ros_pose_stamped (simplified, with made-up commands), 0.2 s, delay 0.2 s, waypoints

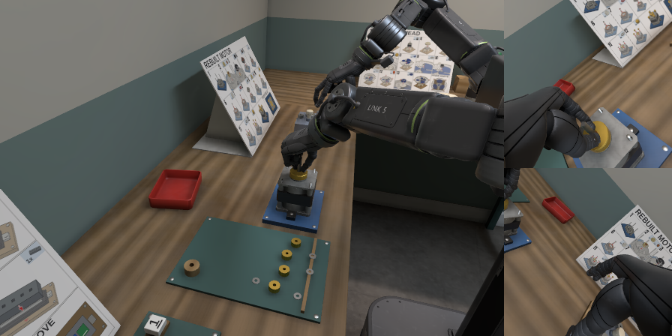R 451 -118 173, 0 0 -100, 98 18 0, 81, tips 13 -11 103, 20 88 105, 6 90 105, -8 34 56, -18 33 50. L 503 140 113, -5 -20 -98, -97 24 0, 0, tips 13 -31 103, 14 -48 104, 5 -37 56, -8 -34 51, -18 -33 46. Base. Camera 438 774 482, 23 -83 -51, -96 -27 2
right_pose: {position: {x: 0.4511, y: -0.1183, z: 0.1730}, orientation: {x: -0.641, y: -0.768, z: 0.000, w: 0.001}}
right_gripper: {position: 0.0806}
right_thumb: {thumb_x: 0.0127, thumb_y: -0.0106, thumb_z: 0.1032}
right_index: {index_x: 0.0203, index_y: 0.0880, index_z: 0.1047}
right_middle: {middle_x: 0.0056, middle_y: 0.0900, middle_z: 0.1052}
right_ring: {ring_x: -0.0084, ring_y: 0.0339, ring_z: 0.0557}
right_little: {little_x: -0.0179, little_y: 0.0325, little_z: 0.0498}
left_pose: {position: {x: 0.5035, y: 0.1397, z: 0.1127}, orientation: {x: 0.613, y: -0.784, z: 0.065, w: 0.080}}
left_gripper: {position: 0.0000}
left_thumb: {thumb_x: 0.0129, thumb_y: -0.0310, thumb_z: 0.1033}
left_index: {index_x: 0.0136, index_y: -0.0479, index_z: 0.1044}
left_middle: {middle_x: 0.0050, middle_y: -0.0366, middle_z: 0.0565}
left_ring: {ring_x: -0.0079, ring_y: -0.0341, ring_z: 0.0505}
left_little: {little_x: -0.0178, little_y: -0.0335, little_z: 0.0456}
base: {forward: 0.0000, left: 0.0000, turn_left: 0.000}

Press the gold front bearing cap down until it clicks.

right_pose: {position: {x: 0.4519, y: -0.1185, z: 0.1727}, orientation: {x: -0.641, y: -0.768, z: 0.001, w: 0.001}}
right_thumb: {thumb_x: 0.0127, thumb_y: -0.0097, thumb_z: 0.1034}
right_index: {index_x: 0.0195, index_y: 0.0897, index_z: 0.1046}
right_middle: {middle_x: 0.0057, middle_y: 0.0900, middle_z: 0.1052}
right_ring: {ring_x: -0.0084, ring_y: 0.0340, ring_z: 0.0558}
right_little: {little_x: -0.0176, little_y: 0.0326, little_z: 0.0492}
left_pose: {position: {x: 0.5072, y: 0.1563, z: 0.1135}, orientation: {x: 0.613, y: -0.784, z: 0.069, w: 0.078}}
left_gripper: {position: 0.0011}
left_thumb: {thumb_x: 0.0128, thumb_y: -0.0284, thumb_z: 0.1031}
left_index: {index_x: 0.0137, index_y: -0.0504, index_z: 0.1049}
left_middle: {middle_x: 0.0050, middle_y: -0.0366, middle_z: 0.0575}
left_ring: {ring_x: -0.0080, ring_y: -0.0336, ring_z: 0.0509}
left_little: {little_x: -0.0178, little_y: -0.0334, little_z: 0.0466}
